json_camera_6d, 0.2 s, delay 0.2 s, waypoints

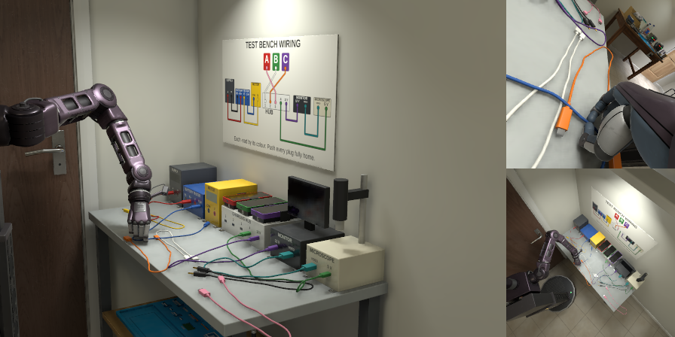R -311 213 1674, 0 98 19, 18 19 -97, 0, tips 14 31 90, 16 44 90, 6 36 54, -8 34 49, -18 34 44. Base. Camera 523, 0 -98 -19
{"arm": {"position": [-0.311, 0.213, 1.674], "rotation": [0.984, -0.031, 0.177, 0.180, 0.188, -0.966], "gripper": 0.000, "thumb": [0.014, 0.031, 0.090], "index": [0.016, 0.044, 0.090], "middle": [0.006, 0.036, 0.054], "ring": [-0.008, 0.034, 0.049], "little": [-0.018, 0.034, 0.044]}, "base": [0.000, 0.000, 0.000]}

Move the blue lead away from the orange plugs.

{"arm": {"position": [-0.311, 0.175, 1.666], "rotation": [0.983, -0.029, 0.179, 0.181, 0.187, -0.965], "gripper": 0.000, "thumb": [0.015, 0.038, 0.086], "index": [0.017, 0.037, 0.087], "middle": [0.006, 0.037, 0.053], "ring": [-0.008, 0.035, 0.048], "little": [-0.018, 0.034, 0.043]}, "base": [0.000, 0.000, 0.000]}
